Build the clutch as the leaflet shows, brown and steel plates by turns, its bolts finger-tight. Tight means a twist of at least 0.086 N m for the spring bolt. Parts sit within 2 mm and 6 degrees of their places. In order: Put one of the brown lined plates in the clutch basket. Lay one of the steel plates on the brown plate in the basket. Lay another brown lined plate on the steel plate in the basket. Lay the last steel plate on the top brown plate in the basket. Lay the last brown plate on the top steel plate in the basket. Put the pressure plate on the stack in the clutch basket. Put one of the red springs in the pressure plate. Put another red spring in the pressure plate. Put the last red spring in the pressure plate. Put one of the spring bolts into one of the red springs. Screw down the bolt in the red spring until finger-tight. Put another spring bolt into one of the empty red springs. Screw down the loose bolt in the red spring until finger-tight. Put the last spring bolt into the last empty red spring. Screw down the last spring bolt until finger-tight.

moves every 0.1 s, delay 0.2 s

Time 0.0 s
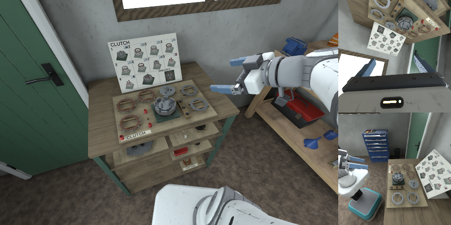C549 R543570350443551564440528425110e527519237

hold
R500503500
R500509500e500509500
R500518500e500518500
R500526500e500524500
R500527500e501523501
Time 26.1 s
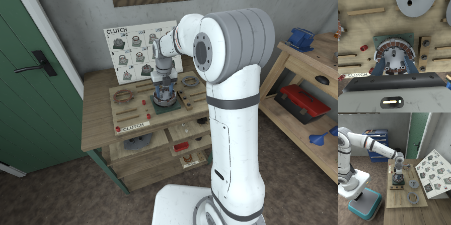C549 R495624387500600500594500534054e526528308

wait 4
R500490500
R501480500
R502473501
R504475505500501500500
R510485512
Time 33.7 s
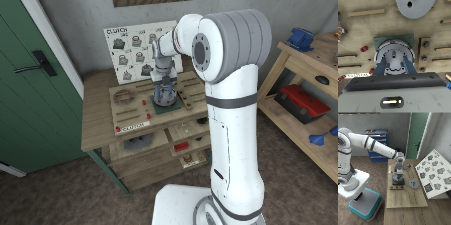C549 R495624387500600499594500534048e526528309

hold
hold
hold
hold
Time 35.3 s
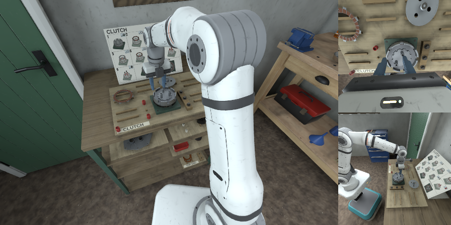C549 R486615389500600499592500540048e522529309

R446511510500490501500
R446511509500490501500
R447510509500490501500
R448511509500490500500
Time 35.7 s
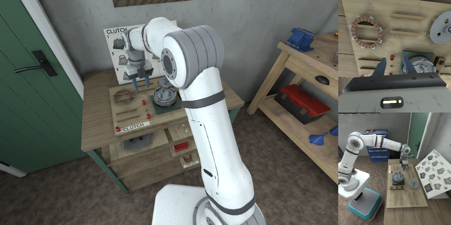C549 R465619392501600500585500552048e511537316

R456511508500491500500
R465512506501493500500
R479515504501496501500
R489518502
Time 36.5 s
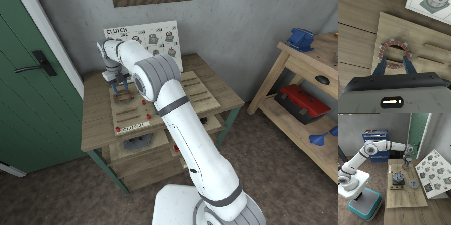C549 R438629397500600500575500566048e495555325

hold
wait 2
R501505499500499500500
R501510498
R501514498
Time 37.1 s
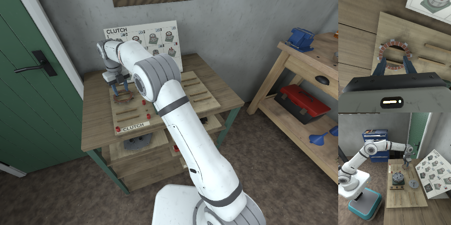C549 R438630397500600500575500566048e495555325

R500513499
R500509500
R500505500500499500512
hold
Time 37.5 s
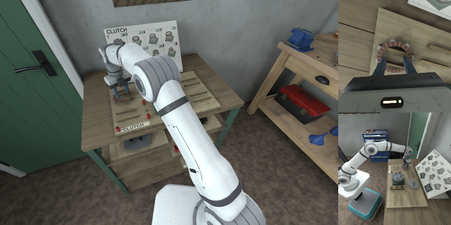C549 R438635396500600500575500567048e495555325

hold
hold
hold
hold
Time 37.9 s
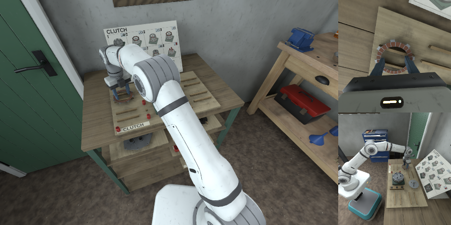C549 R438636396500600500574500567057e494555326

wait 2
R501490500500501500500
R504481500
R513476498500503500500
R524478495500504500500
R537477493500507500500
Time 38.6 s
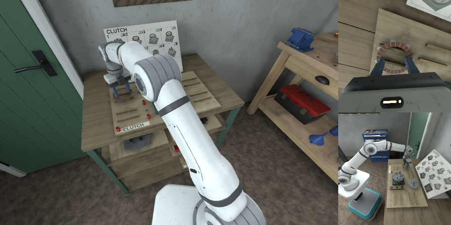C549 R439631396500600500575500567057e495554325

R545474491500508500500
R550473491500510500500
R551473491500510500500
R552475491500510500500
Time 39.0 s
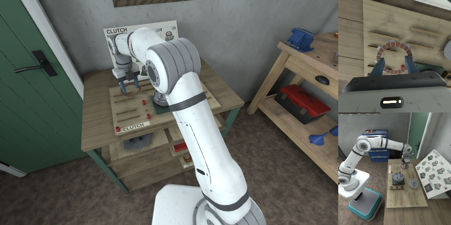C549 R454622394500600500581500559057e504544320

R553477490499510499500
R554484489499510499500
R554490490500510499500
R548496491500509500500
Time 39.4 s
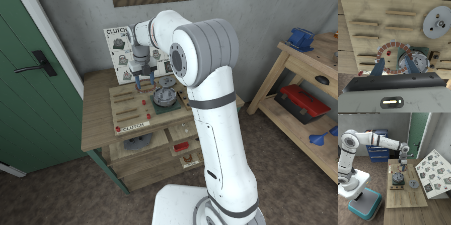C549 R475612390500600500588500547057e516532312

R538501493500507500500
R524510495500505500500
R513515498500503499500
R506513499
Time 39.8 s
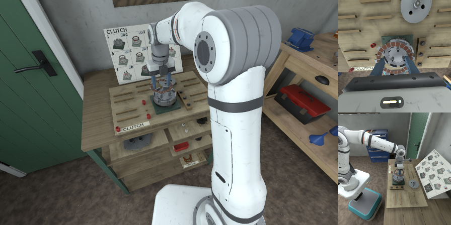C549 R493612387499600500593501537057e526526305

hold
R500501500
hold
hold
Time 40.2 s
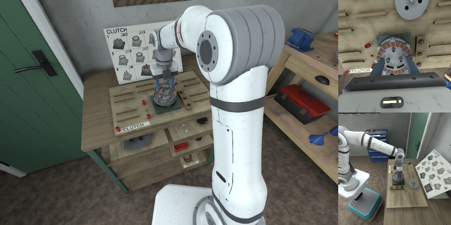C549 R496616387500600500594500535057e527526305

hold
hold
R500508499
R500516499
R500520499
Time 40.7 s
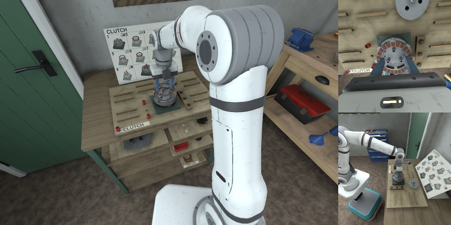C549 R495616387500600500594500535057e527526305

R500518500
R500511500
R500506500
hold
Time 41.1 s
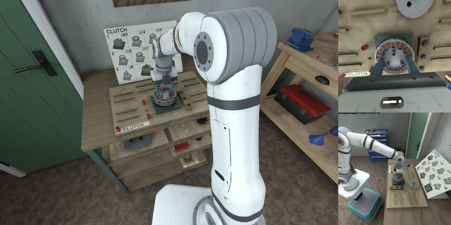C549 R495623387500600500594500535057e526527307

hold
hold
R500499500500500500497
hold
hold
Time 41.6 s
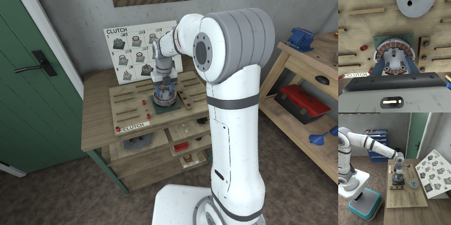C549 R495624387500600500594500535057e526528308

hold
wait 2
R500492499
R500482500
R500474502
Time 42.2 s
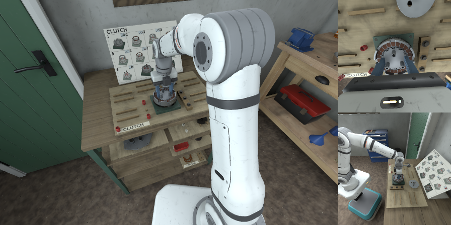C549 R495624387500600500594500535054e526528308

R500475505501499501500
R501484514503497503500
R501494523505495504478
R501503536508492505500
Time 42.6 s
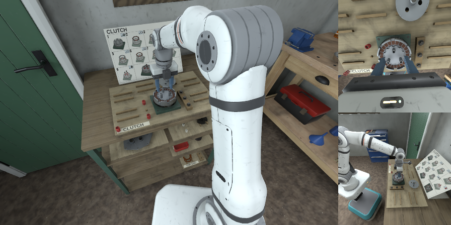C549 R495616387500600501593500535054e527526306

R501507545510490507500
R502509550512489508500
R502509553513489508500
R501508553513489507500
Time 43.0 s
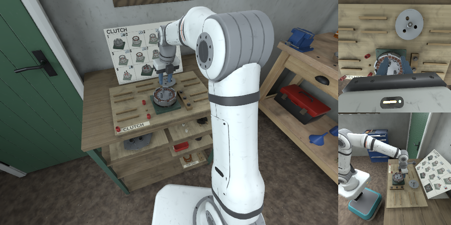C549 R495616403490599511588503547032e528529311

R502508551513489506500
R502509544512491505500
R501510535510493504500
R500514521506496503500
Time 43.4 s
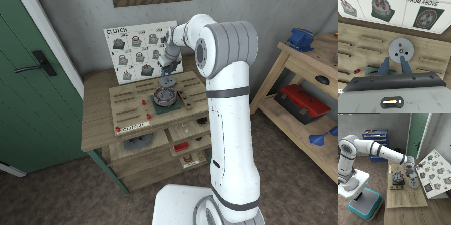C549 R496619423478594525580502560032e529536321

R500517511503498501500
R500513503502499500500
R500506500
R500501499
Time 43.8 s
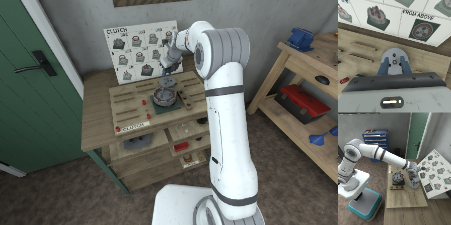C549 R496625431474592530577500564032e530541327

hold
hold
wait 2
R499506500
R499513499
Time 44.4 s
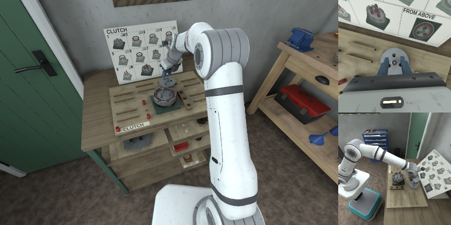C549 R496626431474591531576500565032e530541328

R499517499
R500516499
R500510499
R500505500
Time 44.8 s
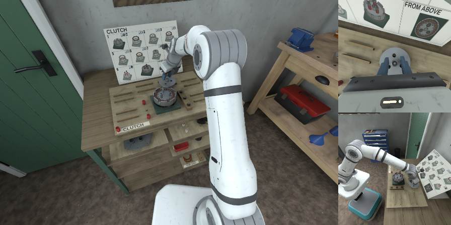C549 R495630431474591531576500565032e530542329

R500501500
R500500500500500500478
hold
hold
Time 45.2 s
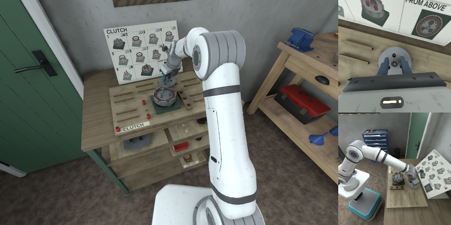C549 R495633431474591531576500564032e529543330

hold
hold
hold
hold
hold
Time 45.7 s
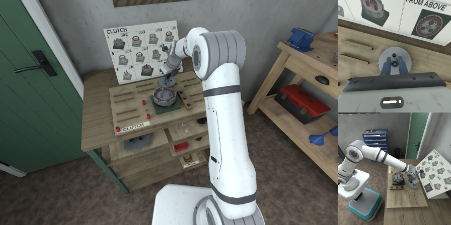C549 R495633431474591531576500564020e529543330

R500491499
R500482496500501500500
R499474488500503500500
R499473478499505500500
R499470467499507500500
R499468460500509500500
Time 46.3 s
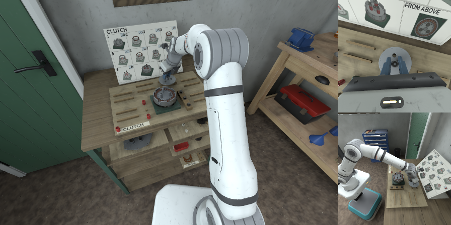C549 R495629430474591531577500564020e530540326

R498466455500511500500
R497468453499511499500
R498474452499512499500
R498482451500512500500
